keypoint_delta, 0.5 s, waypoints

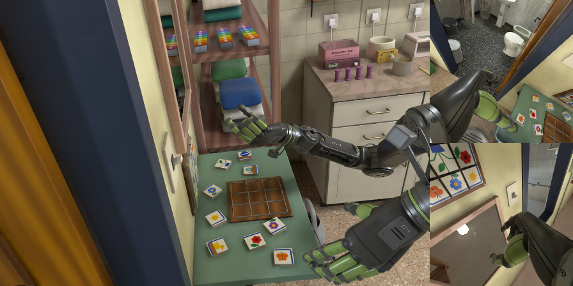R 5 438 806, -67 -68 31, -45 3 -89, 37, tips 15 11 125, 15 83 125, 6 44 75, -10 40 66, -21 39 59. L 139 453 395, -37 66 65, 69 -27 67, 96, tips 15 12 123, 21 -106 124, 4 -106 125, -13 -107 122, -28 -104 102. Base. Camera 738, -7 54 84, 99 12 0

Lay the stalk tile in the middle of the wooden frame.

R494509526510629587482592602t500500500i500500500m500501499r500500500l500500500 L501500501499500500499499500
